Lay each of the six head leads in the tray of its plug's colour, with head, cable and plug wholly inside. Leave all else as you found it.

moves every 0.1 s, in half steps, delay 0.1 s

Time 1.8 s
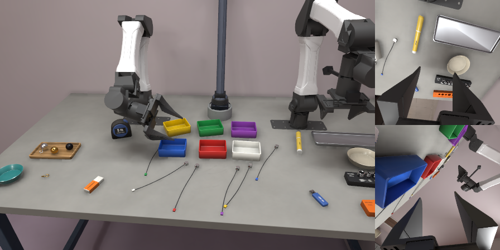C530 R488614449593518469535438570075 L607607437502600502599498488075

hold
R492498486505506505500 L481504495495500503500
R478492466516516515500 L449512487486498508500
R465486445524526527500 L413520485480502511500
R452478425526534535500 L382530487473506514482
R444480423529538542500 L366534499471508517500
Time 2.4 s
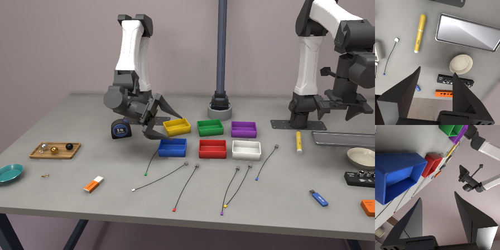C530 R487612446592521466539437567075 L604608437501600500599499485075

R438488434535542545500 L364540511469508517483
R434494448539544545500 L370544522467506516500
R428498459538546547500 L376550533467506515487
R422500470538548547500 L390558537467508515500
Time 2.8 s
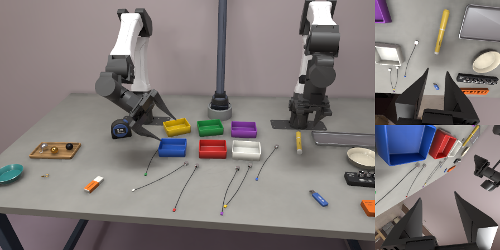C530 R480606434580539454560442555075 L585614439495599489596501473040

R418502482538548547500 L404566536467512515500
R412502491538550547500 L432572527470512511500
R405502496536550547500 L463572514477510506500
R400502503534552547500 L486556502481506503500
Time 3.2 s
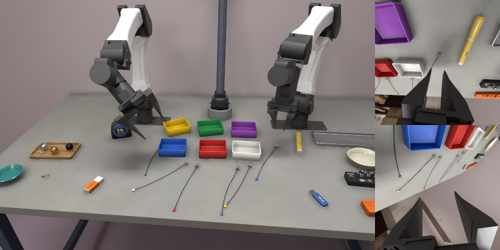C530 R471603428560558445580451536075 L571623449487597480592504460027

R397504510534552547500 L497536493487500502500
R395506522534552547500 L498518489489498502500
R391506530532550546500 L498506489
R389502539531550546500
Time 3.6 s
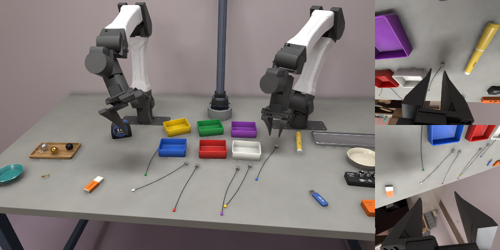C530 R459601426535574442593466514075 L569630451487597478590502457027

R388498547528550548500
R394494546525546543500
R405492542520542538500 L503504496494496499500
R425490534515532529500
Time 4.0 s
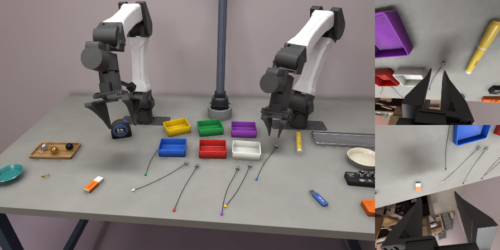C530 R446601430509584446599485492075 L569630450486596477590503457027

R449490526509524520500
R469488517
hold
hold
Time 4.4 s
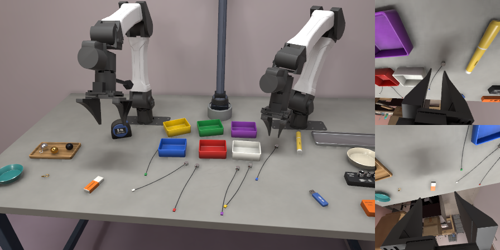C530 R438602434494587451598496481075 L569630450486596476590502457027

L504504489498500500500
L508502479502506500500
L510514475506508499500
L509536481506508499500
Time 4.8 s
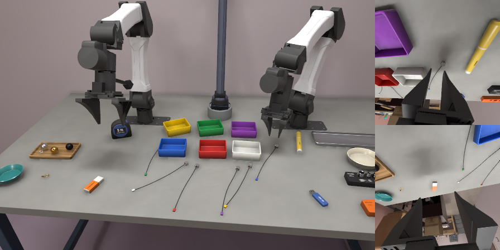C530 R438602434492587452598497480075 L569630450487596476591502458027

L502548490
L498552498501506504500
L501552504
L499544506
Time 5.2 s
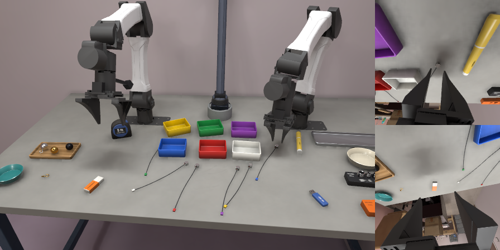C530 R438602434492587452598497479075 L572635448488597478590501457027

L495536503501504504500
L497534508504504503500
L496530510
L498528510504504501473
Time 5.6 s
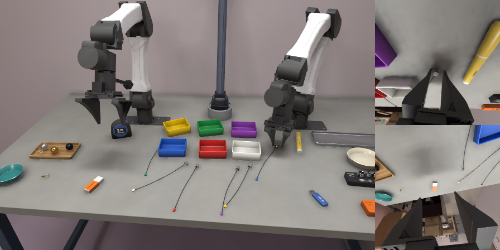C530 R438602434492587452598497479075 L572639448489597479590501457027

hold
hold
hold
hold
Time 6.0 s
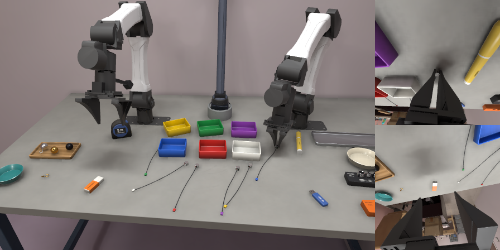C530 R438602434492587452598497479075 L572639448488597479590502456010

hold
L503480505509502497500
L502434500511502496500
L495398491513502494500
L484372477511502496500
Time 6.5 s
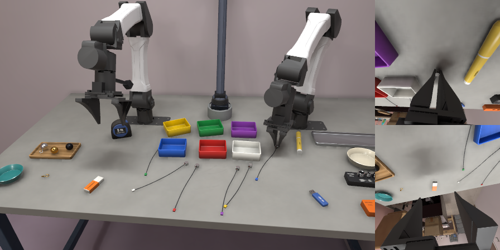C530 R438602434492587452598497479075 L572638449489597480590502456010

L479370472
L485380481
L485382481516502493500
L478384476513504496500
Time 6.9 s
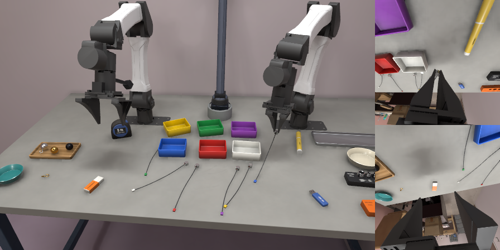C530 R438602434492587452598497479075 L567619441488597478590502457010

L461398467511506498500
L445420464508508499500
L438440483
L434448509511508498500
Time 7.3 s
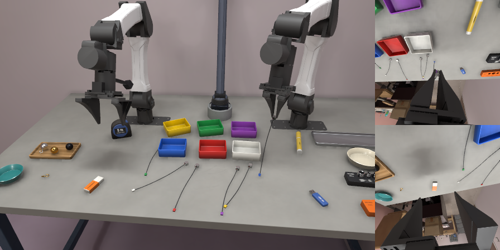C530 R438602434492587452598497479075 L562603435487597478590502456010

L430432539507510497500
L423414556503512496500
L406416559498514500500
L391438556496514501500
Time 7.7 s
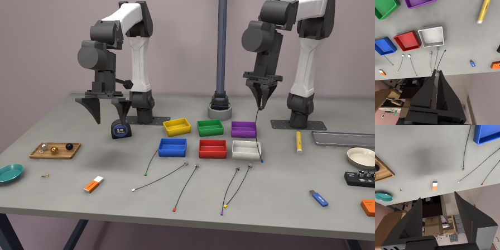C530 R438602434492587452598497479075 L549592434484596479586504449010

L387474553496514499500
L383500551497514495500
L380512548497516495500
L376512547496516499500
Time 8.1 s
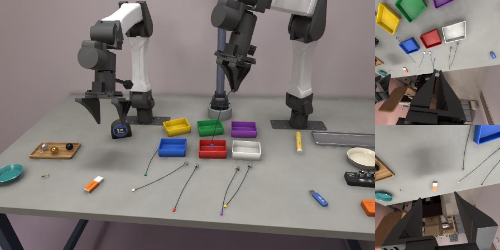C530 R438602434492587452598497479075 L531584443476595479578506438010

L379512544496518501500
L387512541496518501500
L403514532494518501500
L423516525494518499500
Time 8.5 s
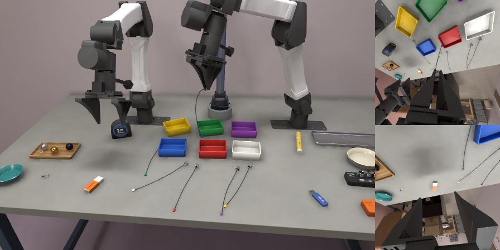C530 R438602434492587452598497479075 L511585451472594481570507429010

L446516517496514497500
L466514510497512495500
L483510505497510495500
hold
